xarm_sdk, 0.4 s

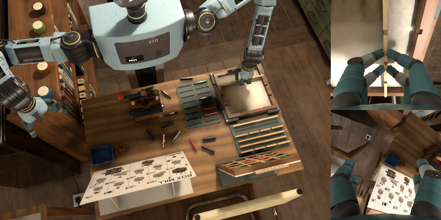R 285 -394 354, 0 0 -100, -50 87 0, 112, tips 19 -66 131, 19 66 131, -19 66 131, -19 -66 131. L 161 455 29, 0 2 -100, -100 1 0, 0, tips 19 7 129, 19 -8 131, -19 -8 130, -19 8 130. Base. Camera 686 -37 1232, -35 6 -93, 23 97 -2
right.set_servo_cartesian([285.1, -393.5, 353.6, -180.0, 0.0, -150.2])
right.set_gripper_position(850)
right.move_thumb(18.6, -65.9, 131.1)
right.move_index(18.6, 65.7, 131.2)
right.move_middle(-18.6, 65.7, 131.2)
right.move_ring(-18.6, -65.7, 131.2)
left.set_servo_cartesian([161.3, 455.4, 28.8, 179.9, 1.2, -90.5])
left.set_gripper_position(0)
left.move_thumb(18.6, 7.3, 129.5)
left.move_index(18.6, -8.4, 130.9)
left.move_middle(-18.6, -8.4, 130.1)
left.move_ring(-18.6, 7.6, 129.6)
base.move(0.0, 0.0, 0.0)

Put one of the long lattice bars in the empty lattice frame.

left.set_servo_cartesian([161.3, 455.6, 20.9, 180.0, 3.5, -91.0])
left.move_thumb(18.5, -20.5, 110.6)
left.move_index(18.6, 32.8, 94.8)
left.move_middle(-18.6, 31.9, 95.7)
left.move_ring(-18.6, -31.1, 96.9)
base.move(-0.1, 0.1, 0.0)
